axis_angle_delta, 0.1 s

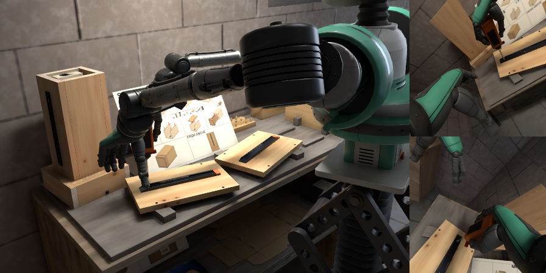R 512 231 1038, 3 4 -100, 47 88 5, 37, tips 15 19 124, 21 71 125, 4 71 125, -13 71 122, -28 89 109. L 395 399 1040, -1 -1 -100, -97 26 1, 96, tips 15 12 123, 21 -106 124, 4 -106 125, -13 -107 122, -28 -104 102. Base. Camera -207 944 1454, 54 -75 -38, -82 -58 -3

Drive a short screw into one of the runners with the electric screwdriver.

right position: 0.1 0.1 0.0; rotation: 0.00 0.00 -1.00 8.5; gripper: 2.2; thumb: -0.1 1.9 -0.4; index: -0.1 -1.0 -0.2; middle: 0.0 -0.5 -0.1; ring: 0.1 -0.4 -0.1; little: 0.0 0.1 -0.1
left position: 0.0 0.0 0.0
base: 0.0 0.0 0.0
